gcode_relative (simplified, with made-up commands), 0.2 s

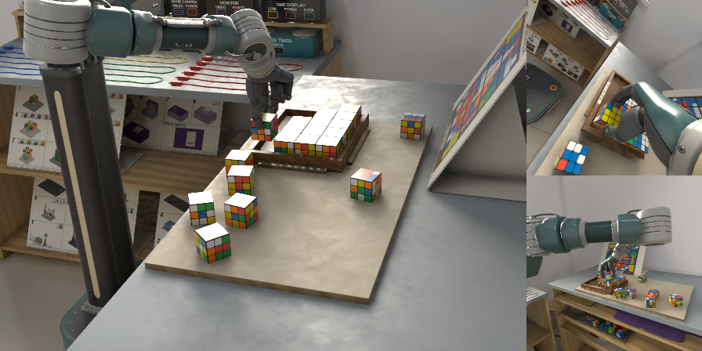R 428 -128 99, -3 1 -100, -3 100 1, 38, tips 15 20 124, 24 73 126, 7 73 125, -10 43 56, -22 42 51. Base. Camera 942 -1360 657, -35 82 -46, 93 36 -6

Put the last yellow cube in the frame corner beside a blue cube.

G91 G1 X2.1 Y0.2 Z-7.3 A0.0 B0.0 C0.0 S22.8
